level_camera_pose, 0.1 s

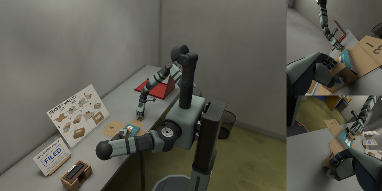R -41 1044 1257, 1 100 6, -44 6 -90, 22, tips 13 21 105, 17 55 105, 3 56 105, -11 56 102. L -149 1017 1004, 9 89 45, -17 46 -87, 44, tips 13 -11 104, 18 -67 105, 3 -67 105, -10 -68 102. Base. Camera 1061, -2 56 83, 100 3 0
R490761564501600506456506410022t500500500i500500500m500500500r500500500 L463754501509589545483546413044t500500500i500500500m500500500r500500500 B500500500

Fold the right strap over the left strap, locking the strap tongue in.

R488761561500600505456505410019t500503500i500502500 L463754501509589545483546413043m501500500
